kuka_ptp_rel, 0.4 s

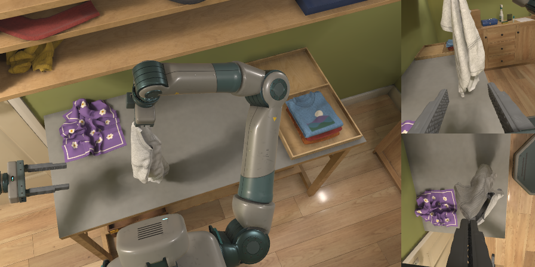R joints 126 26 -71 103 -62 100 9, 468 -37 1311, 24 21 -95, -96 21 -20, 3. L joints 88 80 -86 114 156 -61 -75, 474 255 1089, -2 -94 -34, -100 2 0, 68. Torso joints 652. Base. Camera -104 -49 2191, 47 -15 -87, -31 -95 -1

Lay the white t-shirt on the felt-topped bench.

R: PTP_REL {A1 1.54, A2 0.35, A3 -2.14, A4 0.06, A5 0.72, A6 -1.52, A7 13.29}
R: GRIP(5.8)
L: PTP_REL {A1 -0.11, A2 -0.29, A3 0.10, A4 0.69, A5 -0.32, A6 1.11, A7 0.62}
